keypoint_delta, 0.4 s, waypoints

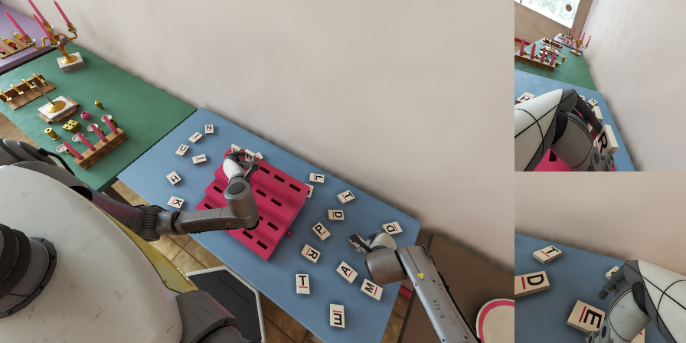R 363 815 236, -13 97 20, 83 -1 56, 35, tips 13 15 134, 16 86 135, 7 47 80, -11 43 72. L -43 660 500, 48 51 71, 84 -3 -55, 22, tips 14 -23 134, 16 -74 135, 7 -48 68, -11 -46 61. Base. Camera 852, -1 83 55, 100 2 0

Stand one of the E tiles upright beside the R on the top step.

R500500500496500497504500502t500500500i500500500m500500500r500500500 L499511500489500508514499492t500492499i501509498m500500500r500501499
